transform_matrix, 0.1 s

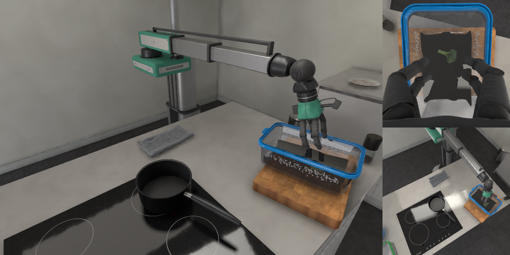R 33 1146 1065, -9 36 -93, 97 25 0, 66, tips 18 -41 146, 18 41 146, -18 41 147, -18 -40 146. Camera 752 1405 1495, -51 -70 -50, -80 60 -3
matrix: -0.237 0.967 -0.093 0.033 0.896 0.254 0.363 1.146 0.375 0.003 -0.927 1.065; gripper: 0.066; thumb: 0.018 -0.041 0.146; index: 0.018 0.041 0.146; middle: -0.018 0.041 0.147; ring: -0.018 -0.040 0.146

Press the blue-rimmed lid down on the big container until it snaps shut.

matrix: -0.238 0.966 -0.096 0.034 0.893 0.257 0.370 1.141 0.382 0.002 -0.924 1.064; middle: -0.018 0.042 0.148; ring: -0.018 -0.043 0.148
